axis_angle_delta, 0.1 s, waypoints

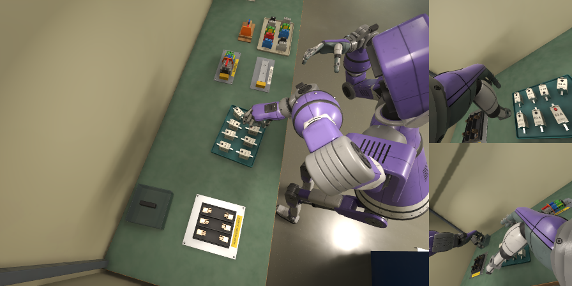R 374 -117 322, -13 97 -22, 99 14 -1, 96, tips 15 -12 123, 21 106 124, 4 106 125, -13 107 122. L 450 205 230, 9 12 -99, -85 -51 -14, 38, tips 15 -10 124, 15 -83 125, 6 -44 75, -10 -40 66. Base. Camera 335 645 941, 24 -36 -90, -80 -60 3

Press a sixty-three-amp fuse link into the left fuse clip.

right position: 0.0 0.0 0.0
left position: 0.4 -1.7 -4.0; rotation: 0.70 0.54 -0.47 13.6; gripper: 3.8; thumb: 0.0 0.0 0.0; index: 0.0 0.0 0.0; middle: 0.0 0.0 0.0; ring: 0.0 0.0 0.0
base: 0.1 0.1 0.0
